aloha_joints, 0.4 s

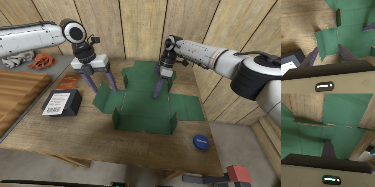R joints 84 5 -99 39 -67 88 -57, 536 -48 17, -30 21 -93, -95 -1 30, 0. L joints 95 44 -98 92 100 -80 45, 497 193 87, 0 -15 -99, -4 -99 15, 89. Torso joints 317. Base. Camera 143 5 483, 65 4 -76, 6 -100 0
[1.663, 0.764, -1.704, 1.611, 1.742, -1.393, 0.792, 0.69, 1.470, 0.090, -1.721, 0.676, -1.161, 1.537, -0.993, 0.00, 0.317, 0.000, 0.000, 0.000]

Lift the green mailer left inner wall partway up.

[1.623, 0.828, -1.623, 1.589, 1.845, -1.363, 0.689, 0.69, 1.448, 0.083, -1.724, 0.665, -1.164, 1.517, -1.006, 0.00, 0.316, 0.000, 0.000, 0.000]
